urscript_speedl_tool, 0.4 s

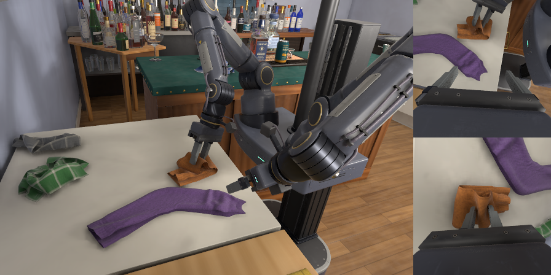R -8 484 710, -27 93 -27, -66 -38 -65, 29. L 128 413 522, -33 74 58, 87 0 50, 110. Base. Camera 1301, 2 49 87, 100 -4 0

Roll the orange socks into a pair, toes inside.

speedl(in_tool([0.000, 0.000, 0.008, 0.01, 0.00, 0.00]), a=5) # right
rq_move(234) # right
speedl(in_tool([0.000, 0.000, 0.000, 0.00, 0.00, 0.00]), a=5) # left
rq_move(0) # left
set_base([0.000, 0.000, 0.000])
